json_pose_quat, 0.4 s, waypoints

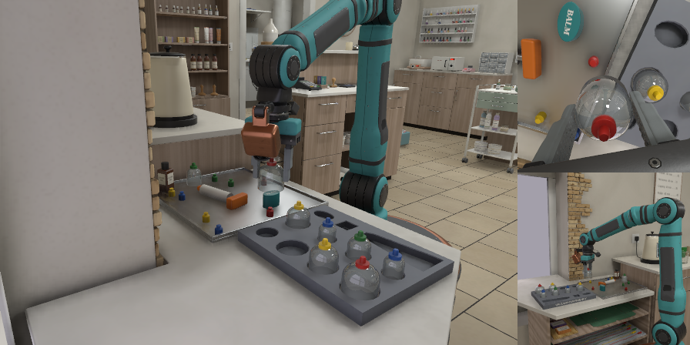R 553 288 840, 0 -1 -100, -74 67 0, 57. Camera 903 1016 1096, -38 -87 -30, -92 40 2
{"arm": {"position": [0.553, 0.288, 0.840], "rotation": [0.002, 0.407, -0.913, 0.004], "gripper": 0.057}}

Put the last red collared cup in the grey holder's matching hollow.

{"arm": {"position": [0.574, 0.417, 0.819], "rotation": [0.001, 0.407, -0.913, 0.000], "gripper": 0.047}}
